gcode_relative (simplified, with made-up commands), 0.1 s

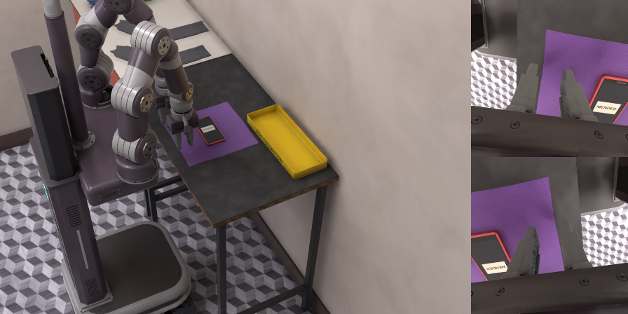R 259 -65 853, 0 0 -100, -100 1 0, 30. L 259 77 853, 0 0 -100, 100 -1 0, 31. Base. Camera -294 -1568 2336, 32 64 -70, 90 -44 0

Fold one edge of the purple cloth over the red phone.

T1 G91 G1 X-0.3 Y-0.8 Z-8.5 A0.0 B0.0 C0.0 S24.3
T2 G91 G1 X-1.1 Y-0.4 Z-8.5 A0.0 B0.0 C0.0 S24.0
